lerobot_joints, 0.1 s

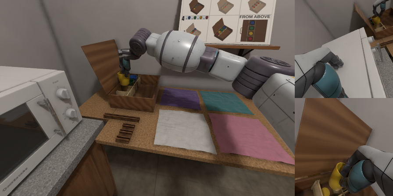R joints 126 31 -82 84 64 -59 38, 945 -27 1081, 21 8 -98, 91 34 22, 1, tips 22 52 152, 30 70 154, 6 76 153. L joints 42 89 34 128 94 -96 38, 495 428 1213, 0 0 -100, -100 0 0, 119, tips 21 14 152, 30 -130 154, 6 -130 154. Torso joints 356. Base. Head -12 31. Camera 247 -18 1328, 84 -17 -52, -20 -98 0
{"right_j1.pos": 126.1, "right_j2.pos": 31.4, "right_j3.pos": -81.7, "right_j4.pos": 84.1, "right_j5.pos": 63.6, "right_j6.pos": -58.7, "right_j7.pos": 38.1, "right_grip.pos": 1, "right_thumb_x.pos": 21.7, "right_thumb_y.pos": 51.5, "right_thumb_z.pos": 151.9, "right_index_x.pos": 29.9, "right_index_y.pos": 70.4, "right_index_z.pos": 154.2, "right_middle_x.pos": 6.0, "right_middle_y.pos": 75.7, "right_middle_z.pos": 153.0, "left_j1.pos": 41.8, "left_j2.pos": 89.0, "left_j3.pos": 34.5, "left_j4.pos": 128.2, "left_j5.pos": 93.5, "left_j6.pos": -95.9, "left_j7.pos": 37.9, "left_grip.pos": 100, "left_thumb_x.pos": 21.4, "left_thumb_y.pos": 13.5, "left_thumb_z.pos": 151.9, "left_index_x.pos": 29.9, "left_index_y.pos": -129.6, "left_index_z.pos": 153.6, "left_middle_x.pos": 5.8, "left_middle_y.pos": -130.1, "left_middle_z.pos": 154.5, "t1.pos": 356.2, "forward.pos": 0.0, "left.pos": 0.0, "turn_left.pos": 0.0, "pan.pos": -11.6, "tilt.pos": 31.5}

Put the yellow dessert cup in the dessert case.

{"right_j1.pos": 125.2, "right_j2.pos": 32.2, "right_j3.pos": -81.3, "right_j4.pos": 85.2, "right_j5.pos": 62.7, "right_j6.pos": -57.6, "right_j7.pos": 39.3, "right_grip.pos": 0, "right_thumb_x.pos": 23.7, "right_thumb_y.pos": 67.5, "right_thumb_z.pos": 144.9, "right_index_x.pos": 29.5, "right_index_y.pos": 56.3, "right_index_z.pos": 148.5, "right_middle_x.pos": 6.0, "right_middle_y.pos": 69.3, "right_middle_z.pos": 149.8, "left_j1.pos": 41.8, "left_j2.pos": 89.0, "left_j3.pos": 34.5, "left_j4.pos": 128.3, "left_j5.pos": 93.5, "left_j6.pos": -95.9, "left_j7.pos": 37.9, "left_grip.pos": 100, "left_thumb_x.pos": 21.4, "left_thumb_y.pos": 13.5, "left_thumb_z.pos": 151.9, "left_index_x.pos": 29.9, "left_index_y.pos": -129.6, "left_index_z.pos": 153.6, "left_middle_x.pos": 5.8, "left_middle_y.pos": -130.1, "left_middle_z.pos": 154.5, "t1.pos": 356.2, "forward.pos": 0.1, "left.pos": -0.1, "turn_left.pos": 0.0, "pan.pos": -11.5, "tilt.pos": 31.5}
